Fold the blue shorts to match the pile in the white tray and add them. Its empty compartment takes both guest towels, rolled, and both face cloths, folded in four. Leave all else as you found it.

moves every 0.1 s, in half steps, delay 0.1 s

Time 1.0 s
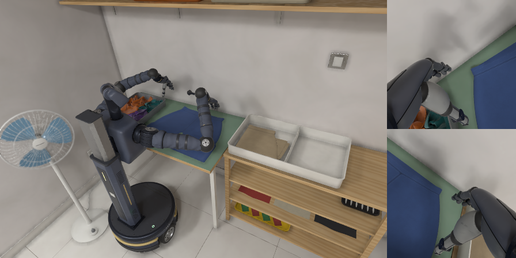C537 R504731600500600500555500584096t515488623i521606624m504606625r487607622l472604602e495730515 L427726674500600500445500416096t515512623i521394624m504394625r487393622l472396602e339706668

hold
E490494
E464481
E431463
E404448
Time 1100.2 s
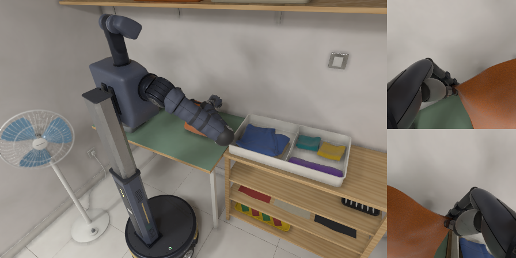C537 R510711584506584554547450573000t515537625i518550625m504549627r487547622l473549610e517676462 L461711615546584528454550427000t515457626i525447626m503451627r487453622l472451610e348700590

Re514520501 Le511538512
Re514520501 Le511538512
Re513522502 Le514538512
Re513522502 L500500500e515538513
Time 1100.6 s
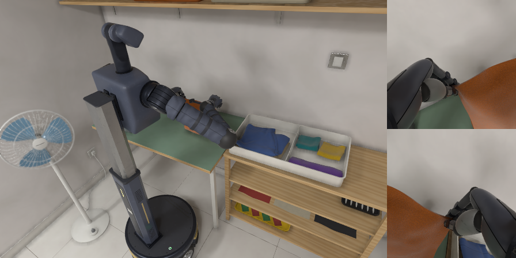C537 R510710584506584554547450573000t515537625i518550625m504549627r487547622l473549610e519679462 L461710615546584528454550427000t515457626i525447626m503451627r487453622l472451610e350706592

R500500500e513522502 Le516538512
Re510518502 Le515534511
Re508516503 Le514528509
Re507512502 L500500500e510520507
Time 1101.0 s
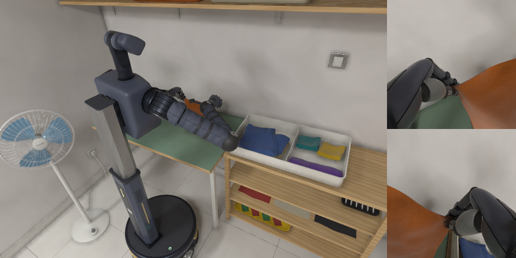C537 R510711584506584554547450573000t515537625i518550625m504549627r487547622l473549610e521684463 L461710615546584528454550427000t515457626i525447626m503451627r487453622l472451610e353714594

Re504508502 Le507516505
R500502500
hold
hold
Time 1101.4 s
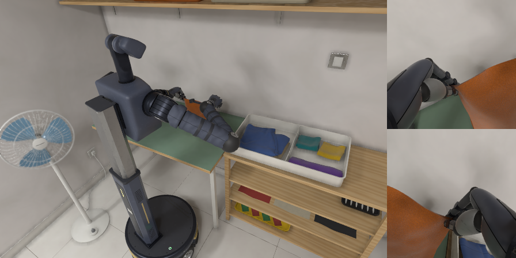C537 R510711584506584554547450573000t515537625i518550625m504549627r487547622l473549610e523686463 L461710615546584528454550427000t515457626i525447626m503451627r487453622l472451610e355717595

hold
hold
hold
hold
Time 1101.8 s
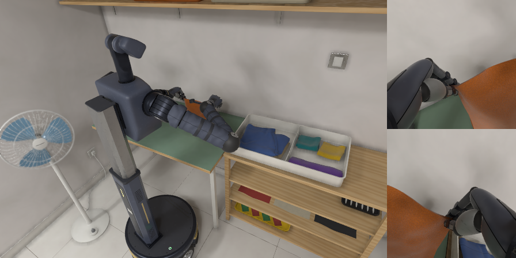C537 R510711584506584554547450573000t515537625i518550625m504549627r487547622l473549610e522686463 L461711615546584528454550427000t515457626i525447626m503451627r487453622l472451610e355717595

R500500500
R501500501 L501500501 B499500500
R503500503 L503500503 B498500500
R504498504 L504500504 B497500501
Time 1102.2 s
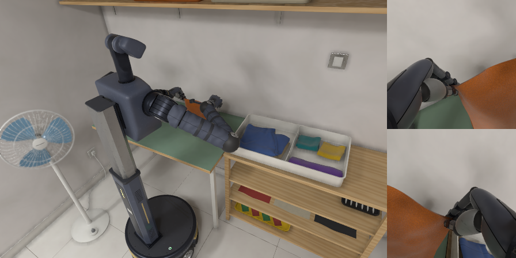C537 R511711584506584554547450573000t515537625i518550625m504549627r487547622l473549610e522686463 L462711615546584528454550427000t515457626i525447626m503451627r487453622l472451610e355717595

R504498504 L504500504 B496500502
R504500507 L505500506 B495500502
R505500509 L507500507 B494500502
R509500510 L509500510 B493500503
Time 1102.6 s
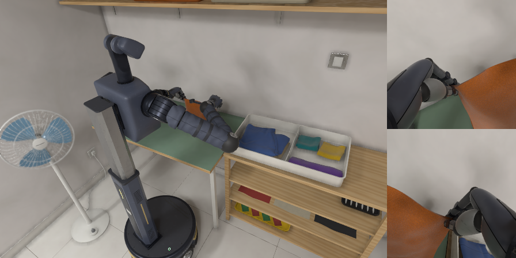C537 R510711584506584554547450573000t515537625i518550625m504549627r487547622l473549610e521686463 L461711615546584528454550427000t515457626i525447626m503451627r487453622l472451610e355717594

R512500510 L511500512 B493500503
R511498512 L511498512 B492500503
R514500512 L514498512 B491500503
R515500511 L515500513 B490500503
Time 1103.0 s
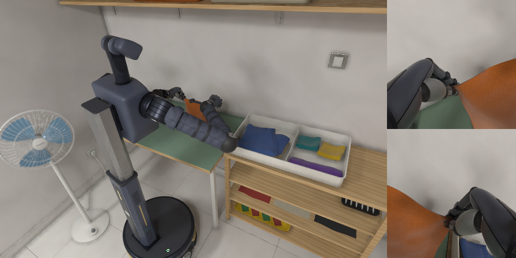C537 R510711585506584554546450573000t515537625i518550625m504549627r487547622l473549610e520686463 L461711615546584528454550426000t515457626i525447626m503451627r487453622l472451610e354717593

R516498512 L516500515 B489500503
R516498515 L518500514 B488500503
R516500515 L519500515 B487500503
R518500516 L519498518500502500500 B487500504
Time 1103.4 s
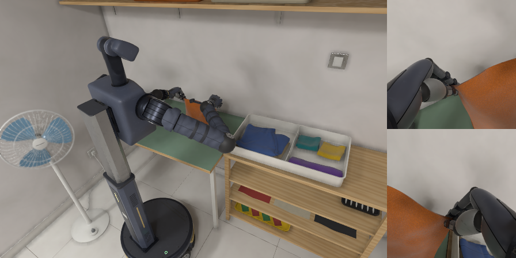C537 R510711585505584554546450573000t515537625i518550625m504549627r487547622l473549610e517685462 L461711615546584528454550426000t515457626i525447626m503451627r487453622l472451610e354717590

R519500518501502499500 L519498521 B487500505
R520500519 L519500521e515496516 B486500505
R522500518 L521500521e517496517 B485500504
R522498518 L523500520 B485500505
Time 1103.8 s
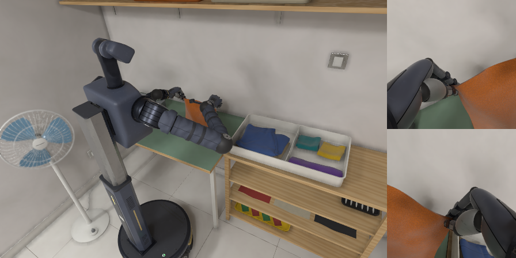C537 R510711585506584554546450573000t515537625i518550625m504549627r487547622l473549610e514686462 L461711615546584528454550426000t515457626i525447626m503451627r487453622l472451610e353716589

R523498520 L524498518 B484500505
R523500520 L524500521 B484500505
R523500520500502500500e506490519 L523500523501502499500 B484500505
R524500521 L524500524 B483500506
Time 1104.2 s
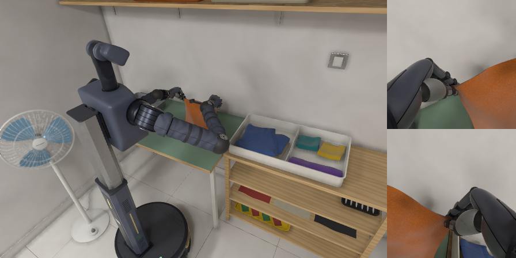C537 R510711585506584554546450573000t515537625i518550625m504549627r487547622l473549610e510685461 L461711615546584528454550426000t515457626i525447626m503451627r487453622l472451610e353715586

R525500523 L524498524 B483500506
R526498520 L524498521 B483499506
R526498520 L527498522 B483499505
R525500520500502500500 L528500523500502500500 B482499504
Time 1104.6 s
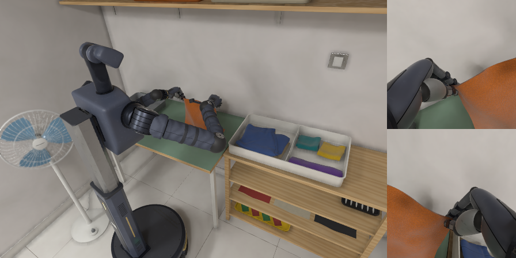C537 R510711586505584554545450574000t515537625i518550625m504549627r487547622l473549610e506683461 L460711616546584529455550426000t515457626i525447626m503451627r487453622l472451610e351713581

R527500519 L530500522 B482499504
R527500519500502500500 L528500521 B483499504
R527500519 L528498521e524486513 B483499503
R527500519500502500500 L529500522500502500500e523486515 B483499503
